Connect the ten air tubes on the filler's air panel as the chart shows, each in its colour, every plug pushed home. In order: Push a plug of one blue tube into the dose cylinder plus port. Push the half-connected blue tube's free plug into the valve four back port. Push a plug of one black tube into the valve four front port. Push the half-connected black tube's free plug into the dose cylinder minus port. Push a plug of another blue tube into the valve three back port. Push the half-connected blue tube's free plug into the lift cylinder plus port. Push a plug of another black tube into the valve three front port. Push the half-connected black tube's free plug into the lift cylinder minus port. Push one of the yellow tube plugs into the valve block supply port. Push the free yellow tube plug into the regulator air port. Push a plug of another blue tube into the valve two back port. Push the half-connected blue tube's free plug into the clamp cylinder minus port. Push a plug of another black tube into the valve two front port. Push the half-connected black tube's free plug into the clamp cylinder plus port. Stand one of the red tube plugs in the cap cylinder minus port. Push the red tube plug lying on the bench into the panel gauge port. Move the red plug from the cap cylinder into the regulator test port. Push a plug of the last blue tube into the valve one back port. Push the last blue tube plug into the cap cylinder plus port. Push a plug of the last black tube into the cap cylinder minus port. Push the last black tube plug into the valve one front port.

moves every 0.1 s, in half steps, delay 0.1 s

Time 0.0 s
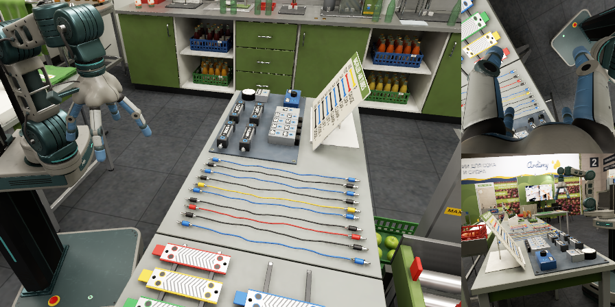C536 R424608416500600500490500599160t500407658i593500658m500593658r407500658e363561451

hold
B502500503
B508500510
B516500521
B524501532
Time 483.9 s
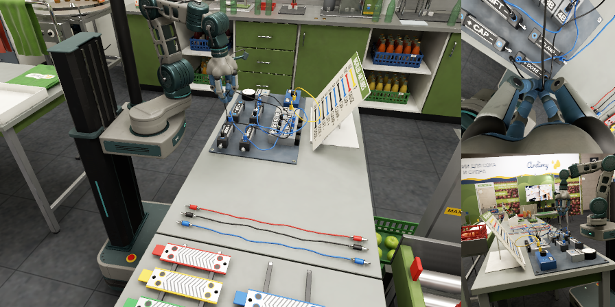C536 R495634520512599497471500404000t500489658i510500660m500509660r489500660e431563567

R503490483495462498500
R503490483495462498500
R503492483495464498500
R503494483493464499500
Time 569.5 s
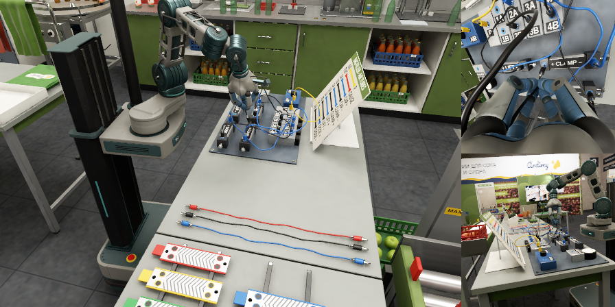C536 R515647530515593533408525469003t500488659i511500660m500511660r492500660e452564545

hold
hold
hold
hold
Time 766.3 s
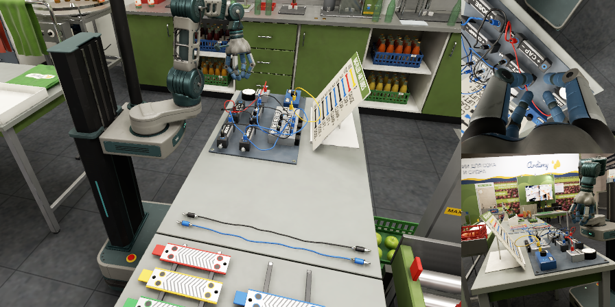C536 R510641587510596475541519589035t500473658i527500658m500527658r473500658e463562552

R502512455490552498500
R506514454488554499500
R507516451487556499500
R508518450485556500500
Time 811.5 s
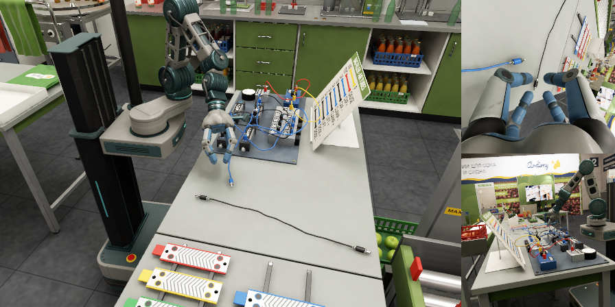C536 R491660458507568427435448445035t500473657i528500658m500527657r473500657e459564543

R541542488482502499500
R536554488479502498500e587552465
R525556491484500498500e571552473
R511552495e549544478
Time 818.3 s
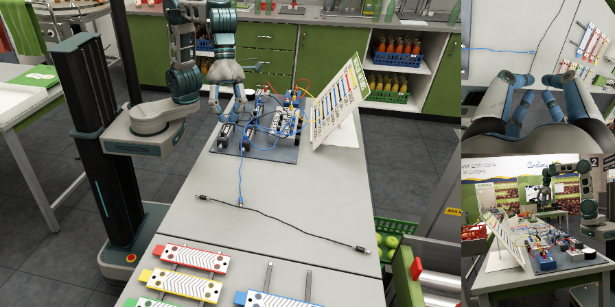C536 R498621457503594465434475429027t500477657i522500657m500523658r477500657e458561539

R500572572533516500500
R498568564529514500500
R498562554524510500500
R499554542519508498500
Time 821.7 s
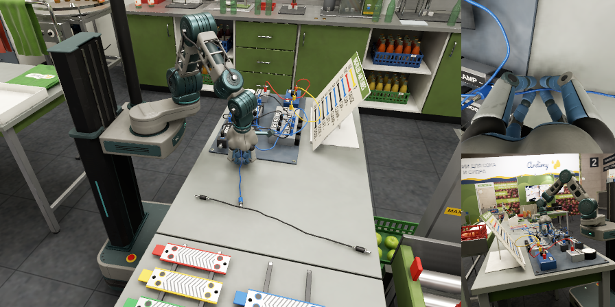C536 R510679484501597524426517434014t500484658i517500657m500517658r482500657e474571513

Rt500505500i495500500m500495500r504500500
Rt500505500i495500500m500495500r504500500
Rt500505500i495500500m500495500r504500501
Rt500506499i494500499m500494499r505500500
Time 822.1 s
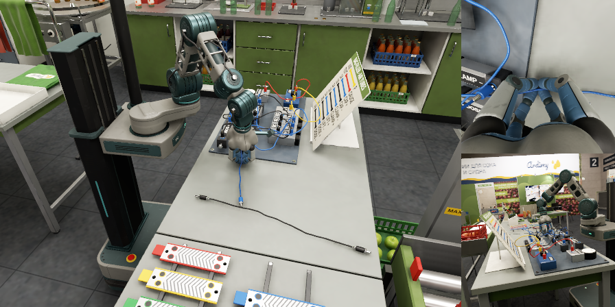C536 R510679484501597524426517434005t500489658i513500658m500513658r486500657e474571513

Rt500507499i492500499m500492499r506500500
Rt500508498i491500498m500491498r507500499
Rt500509498i490500498m500496498r508500499
Rt500505498i495500497m500496497r510500498
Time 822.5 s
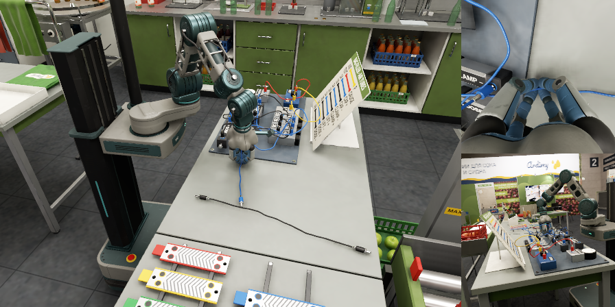C536 R510678484501597524427517434003t500490660i512500661m500512661r487500660e474571513

Rt500505497r511500497
Rt500509496i489500495m500489496r510500495
Rt500513493i483500492m500484492r515500491
Rt500517492i478500489m500478489r520500488
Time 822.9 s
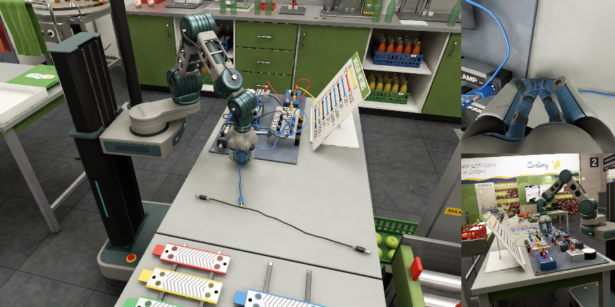C536 R510679484501597524427517434003t500490660i512500660m500512660r488500661e474571513

Rt500517491i477500487m500478488r522500487
hold
hold
R498498501
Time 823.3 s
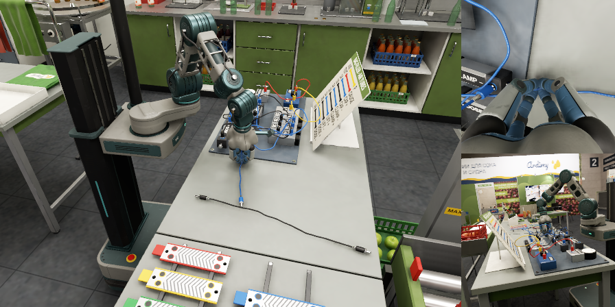C536 R510679484501597524427517434001t500491660i511500660m500511660r489500660e474571513

R496478502498500501500
R495454502494498501500
R491432504489498500500t500513493i482500491m500483491r516500491
R489420505486498502500t500511494i486500493m500487493r512500493
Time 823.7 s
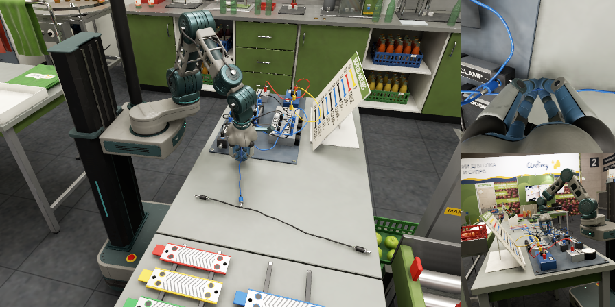C536 R509672485501598521427515433001t500491660i511500660m500511660r489500660e470568519

R487414506483498501500i485500493m500486493r513500493
R486416508483496501500t500512494i483500492m500484492r515500492
R484416514481494502500t500514493i482500490m500483491r517500491
R485418520479492503500t500515492i480500489m500481490r518500490
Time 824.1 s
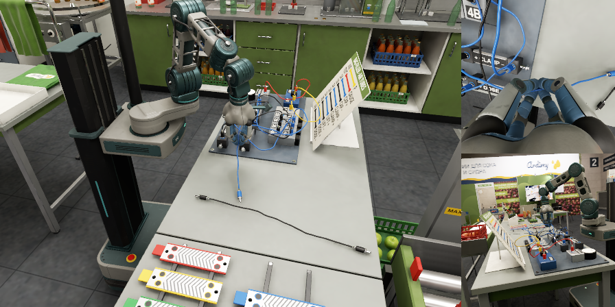C536 R506654486500600509428506430001t500491660i511500661m500511660r489500660e462562534

R485418526477490502500i479500488m500480489r520500489
R486420528476486500500t500517491i477500487m500478488r521500488
R490420526473484499500
R494418525470484501500
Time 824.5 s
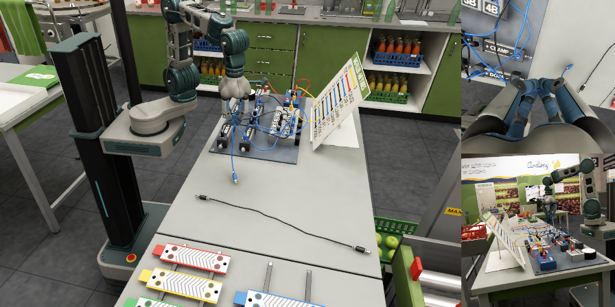C536 R503636491501600491435494425000t500491660i511500660m500511660r489500660e451561549

R496420526469482499500
R498426525468478497500
R499428518470476496500
R499426513470476496500
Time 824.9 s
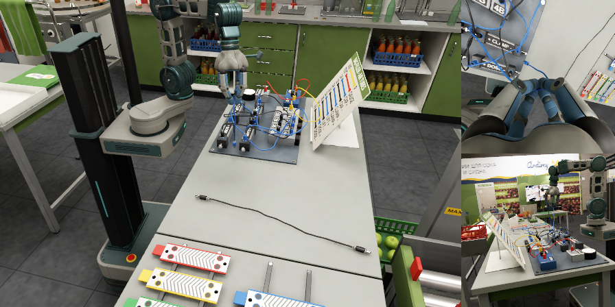C536 R502619496508595469446478419000t500492660i511500661m500511660r489500660e440561557

R501424508471476493500
R505422506473474493500
R509420500474474492500
R511422495476474491500
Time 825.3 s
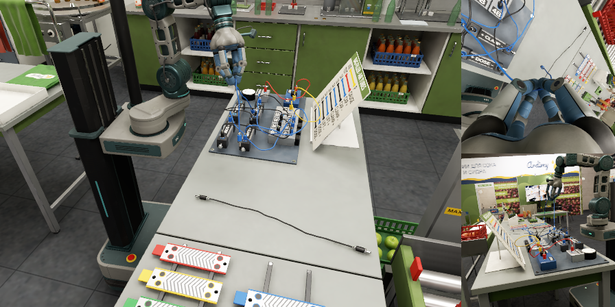C536 R503602497521586454460464416000t500492660i511500661m500511660r489500660e434561560

R508426490479474492500
R505434482483476492500t500513493i482500490m500483491r516500491
R504450479489482494500t500511495i486500493m500487494r512500494
R503466481494488496500e494504511
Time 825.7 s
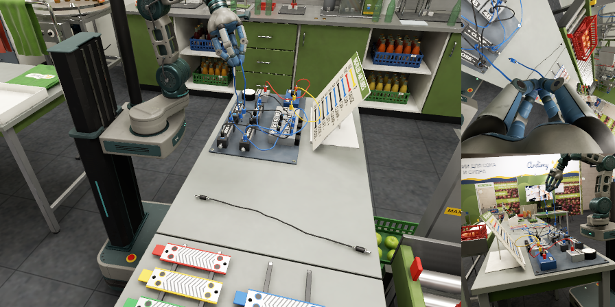C536 R505586494536577448473455415000t500491660i511500661m500511660r489500660e430562561

R502482490497492497500m500487493e496502511
R499494498i485500492r513500493
hold
hold
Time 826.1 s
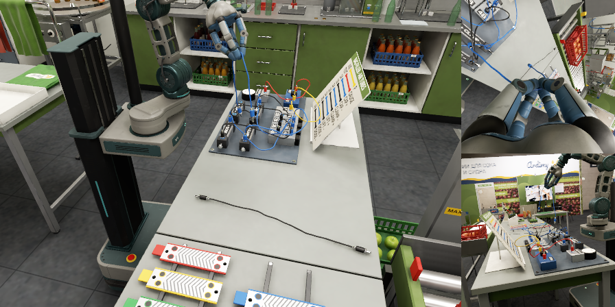C536 R505584492539576448476454415001t500491661i511500661m500511660r489500660e430562562

hold
hold
hold
hold
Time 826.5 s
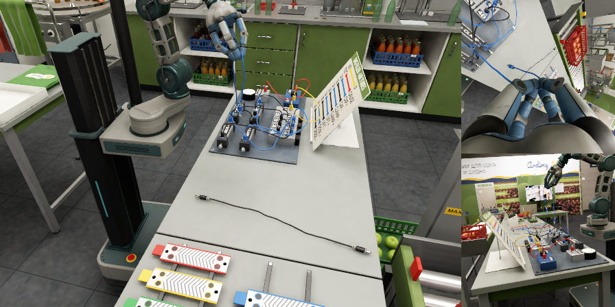C536 R505584492539576448476454415001t500491661i511500661m500511660r489500660e430562562

hold
hold
hold
hold
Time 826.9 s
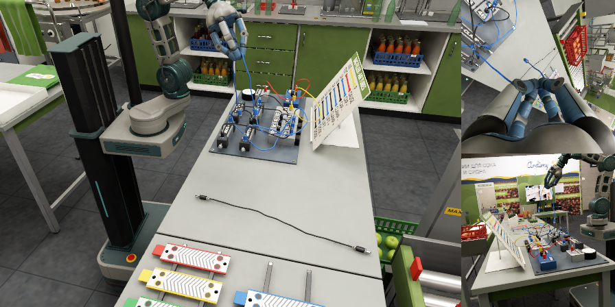C536 R505584492539576448476454415001t500491661i511500661m500511660r489500660e430562562

hold
hold
hold
hold
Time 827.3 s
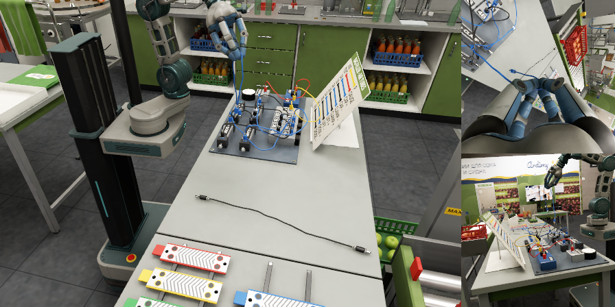C536 R505584492539576448476454415001t500491661i511500661m500511660r489500660e430562562

hold
hold
hold
hold
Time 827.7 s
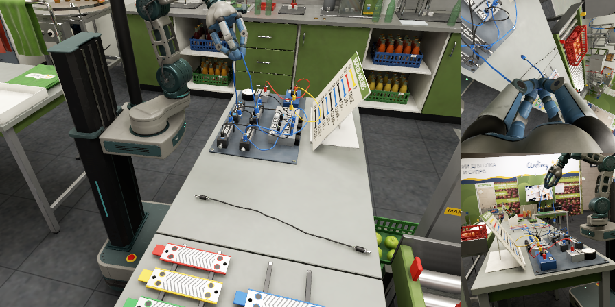C536 R505584492539576448476454415001t500491661i511500661m500511660r489500660e430562562

hold
hold
hold
hold
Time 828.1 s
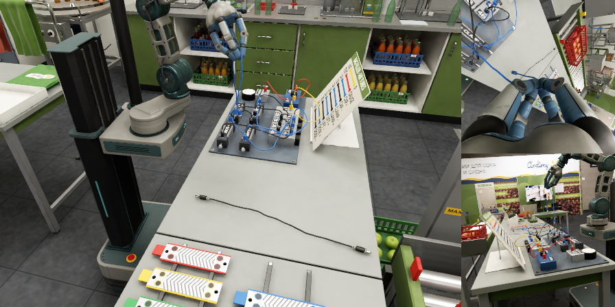C536 R505584492539576448476454415001t500491661i511500661m500511660r489500660e430562562

hold
hold
hold
hold
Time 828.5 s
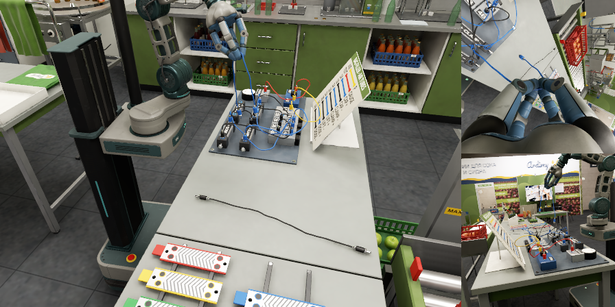C536 R505584492539576448476454415001t500491661i511500661m500511660r489500660e430562562

hold
hold
hold
hold
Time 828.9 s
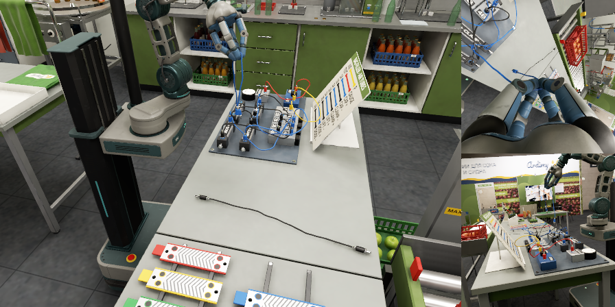C536 R505584492539576448476454415001t500491661i511500661m500511660r489500660e430562562

hold
hold
hold
hold
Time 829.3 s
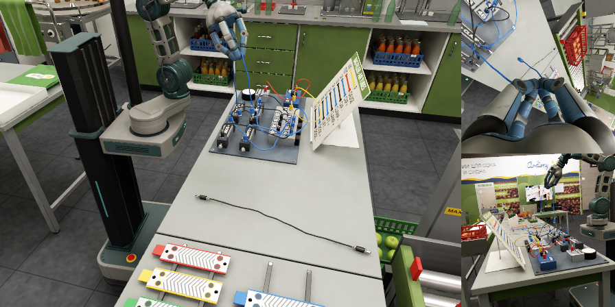C536 R505584492539576448476454415001t500491661i511500661m500511660r489500660e430562562

hold
hold
hold
hold
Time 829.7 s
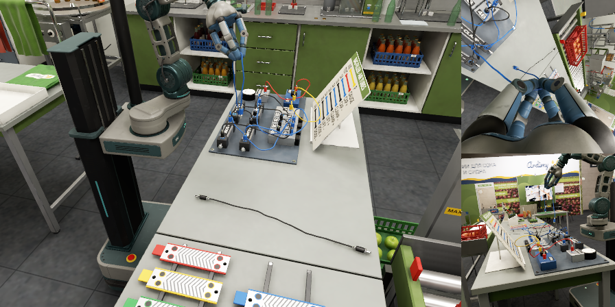C536 R505584492539576448476454415001t500491661i511500661m500511660r489500660e430562562

hold
hold
hold
hold
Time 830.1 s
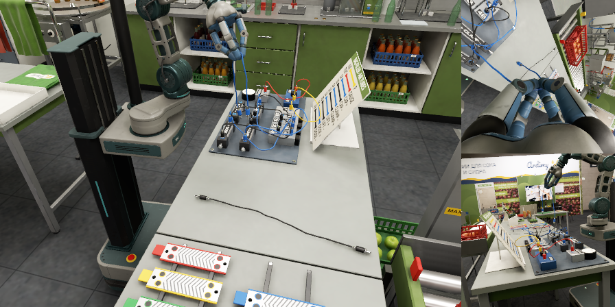C536 R505584492539576448476454415001t500491661i511500661m500511660r489500660e430562562

hold
hold
hold
hold
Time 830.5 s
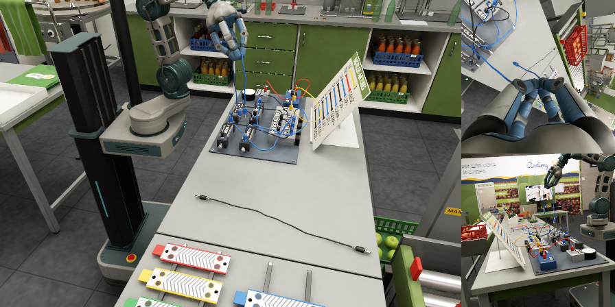C536 R505584492539576448476454415001t500491661i511500661m500511660r489500660e430562562

hold
hold
hold
hold
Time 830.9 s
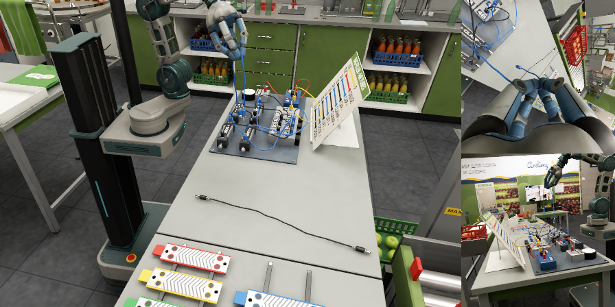C536 R505584492539576448476454415001t500491661i511500661m500511660r489500660e430562562

hold
hold
hold
hold
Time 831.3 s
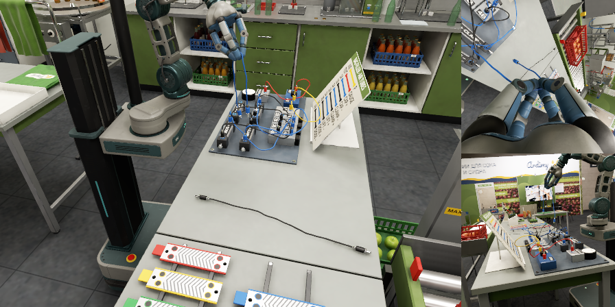C536 R505584492539576448476454415001t500491661i511500661m500511660r489500660e430562562

hold
hold
hold
hold
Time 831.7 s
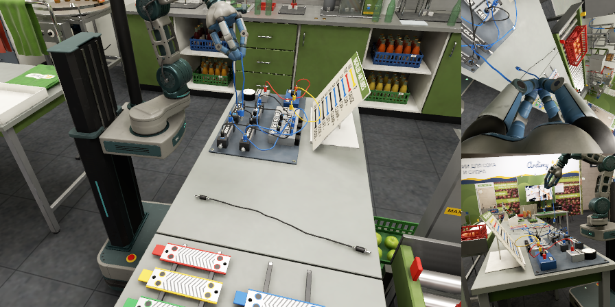C536 R505584492539576448476454415001t500491661i511500661m500511660r489500660e430562562

hold
hold
hold
hold
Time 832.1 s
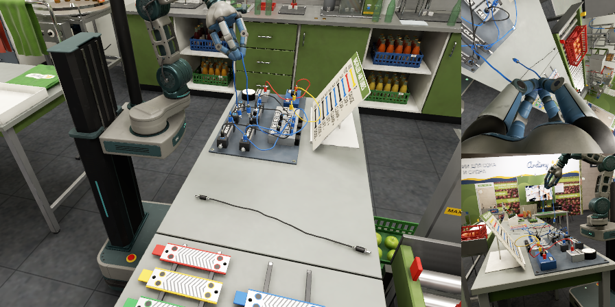C536 R505584492539576448476454415001t500491661i511500661m500511660r489500660e430562562

hold
hold
hold
hold
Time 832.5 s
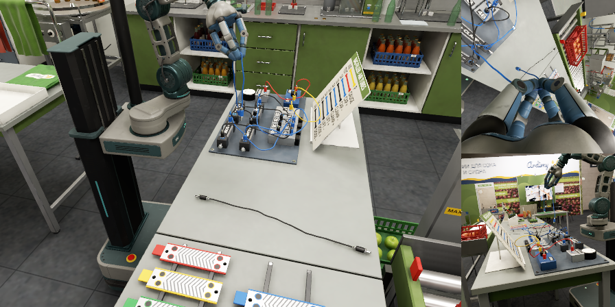C536 R505584492539576448476454415001t500491661i511500661m500511660r489500660e430562562

hold
hold
hold
hold
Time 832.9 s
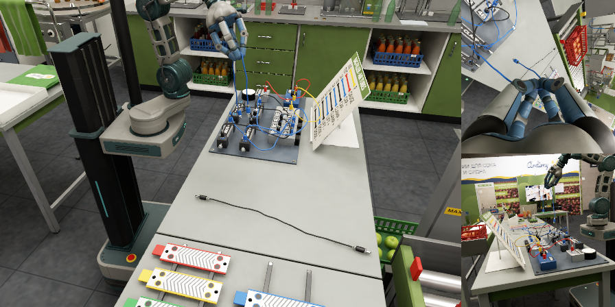C536 R505584492539576448476454415001t500491661i511500661m500511660r489500660e430562562

hold
hold
hold
hold
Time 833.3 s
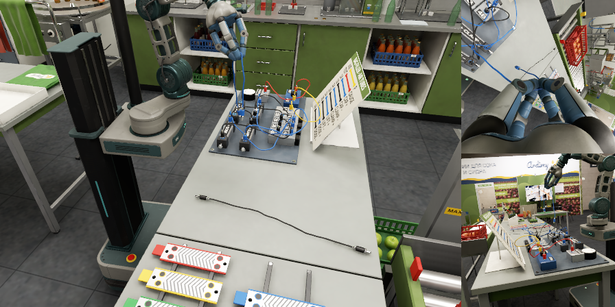C536 R505584492539576448476454415001t500491661i511500661m500511660r489500660e430562562

hold
hold
hold
hold
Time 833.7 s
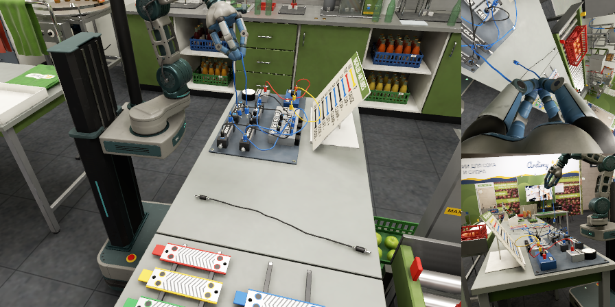C536 R505584492539576448476454415001t500491661i511500661m500511660r489500660e430562562

hold
hold
hold
hold
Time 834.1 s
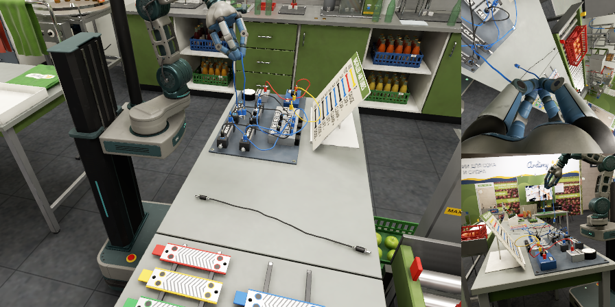C536 R505584492539576448476454415001t500491661i511500661m500511660r489500660e430562562

hold
hold
hold
hold
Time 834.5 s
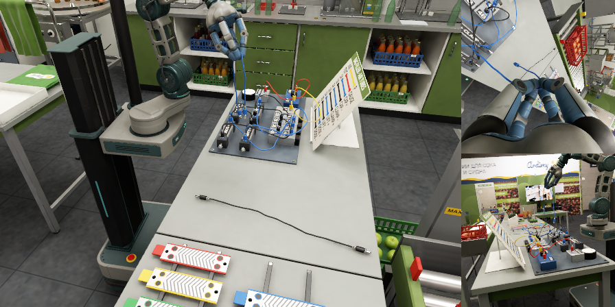C536 R505584492539576448476454415001t500491661i511500661m500511660r489500660e430562562

hold
hold
hold
hold
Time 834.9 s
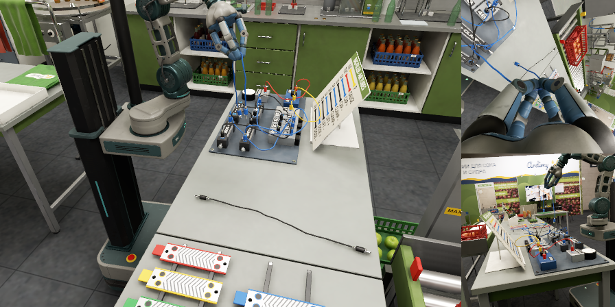C536 R505584492539576448476454415001t500491661i511500661m500511660r489500660e430562562

hold
hold
hold
hold
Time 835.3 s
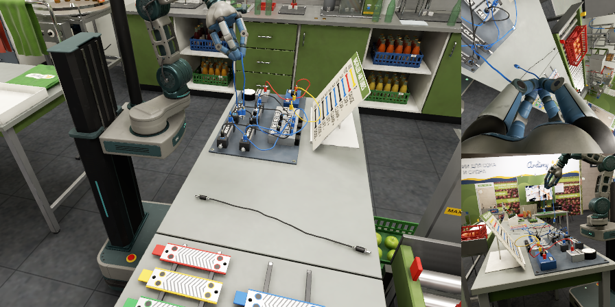C536 R505584492539576448476454415001t500491661i511500661m500511660r489500660e430562562

hold
hold
hold
hold
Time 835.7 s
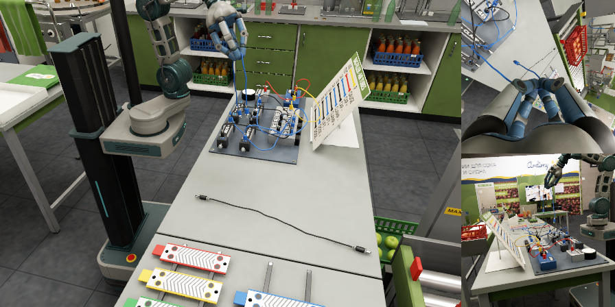C536 R505584492539576448476454415001t500491661i511500661m500511660r489500660e430562562

hold
hold
hold
hold
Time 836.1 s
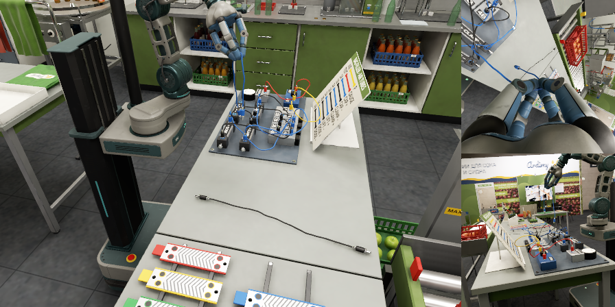C536 R505584492539576448476454415001t500491661i511500661m500511660r489500660e430562562

hold
hold
hold
hold
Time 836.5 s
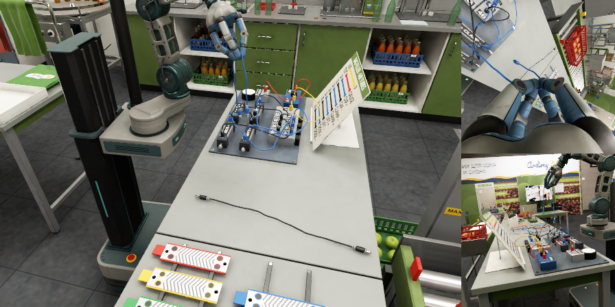C536 R505584492539576448476454415001t500491661i511500661m500511660r489500660e430562562

hold
hold
hold
hold
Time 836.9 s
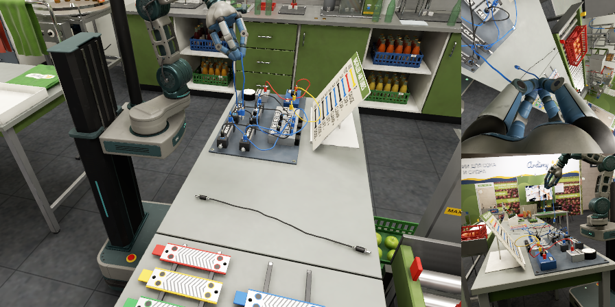C536 R505584492539576448476454415001t500491661i511500661m500511660r489500660e430562562

hold
hold
hold
hold
